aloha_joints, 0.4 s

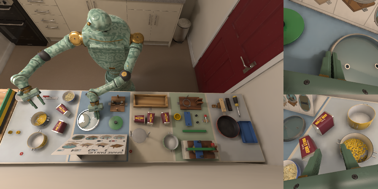R joints 49 65 -21 76 -108 81 -64, 592 -479 152, 61 42 -67, 57 -82 0, 44. L joints 83 -12 -96 53 58 -86 -67, 647 -71 22, 69 12 -71, 17 -99 0, 2. Torso joints 297. Base. Camera 942 233 1139, -42 5 -91, 0 100 5
[1.451, -0.201, -1.671, 0.925, 1.016, -1.501, -1.172, 0.02, 0.858, 1.133, -0.364, 1.334, -1.879, 1.407, -1.110, 0.40, 0.297, 0.000, 0.000, 0.000]

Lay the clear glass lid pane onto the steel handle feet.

[1.466, -0.163, -1.660, 0.999, 1.032, -1.538, -1.155, 0.00, 0.857, 1.135, -0.363, 1.337, -1.879, 1.407, -1.108, 0.40, 0.297, 0.000, 0.000, 0.000]
